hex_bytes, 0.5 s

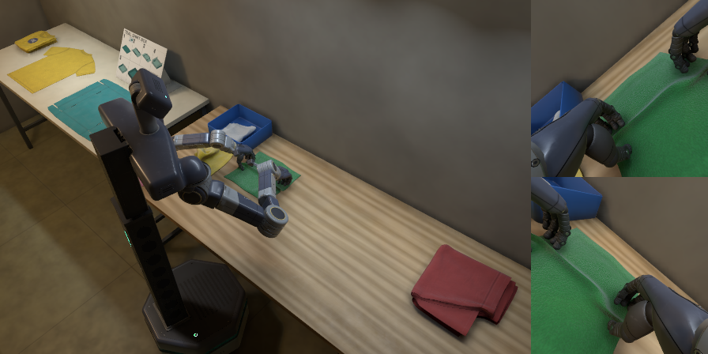R -34 1487 1485, -6 100 5, 55 -1 83, 31, tips 15 22 125, 21 66 125, 5 71 125, -13 66 121, -28 70 109. L -176 1488 1623, 6 100 -7, -81 1 -59, 34, tips 15 -20 124, 21 -68 125, 4 -70 125, -13 -66 122, -27 -71 109. Base. Camera 2305, -4 69 72, 100 6 0

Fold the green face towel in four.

800800800800800800DD28028687FD8007987FD8047BC8038007AD8017FD79E801800800800800800800D238017AD8038018648047FC8577FD7FF8727F57FD875801800800800
